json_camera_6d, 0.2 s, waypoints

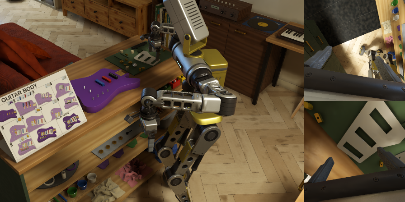R 12 -318 2342, -6 78 63, -39 -59 70, 110. L -19 156 1405, -4 81 59, -24 -58 78, 110. Base. Camera 1189, 4 -81 -59
{"right": {"position": [0.012, -0.318, 2.342], "rotation": [-0.919, 0.203, -0.338, -0.389, -0.594, 0.704], "gripper": 0.110}, "left": {"position": [-0.019, 0.156, 1.405], "rotation": [-0.970, 0.107, -0.218, -0.239, -0.580, 0.778], "gripper": 0.110}, "base": [0.000, 0.000, 0.000]}

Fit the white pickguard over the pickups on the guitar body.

{"right": {"position": [0.016, -0.318, 2.342], "rotation": [-0.994, 0.007, -0.106, -0.087, -0.626, 0.775], "gripper": 0.110}, "left": {"position": [-0.019, 0.156, 1.405], "rotation": [-0.970, 0.107, -0.218, -0.239, -0.580, 0.779], "gripper": 0.110}, "base": [0.000, 0.000, 0.001]}
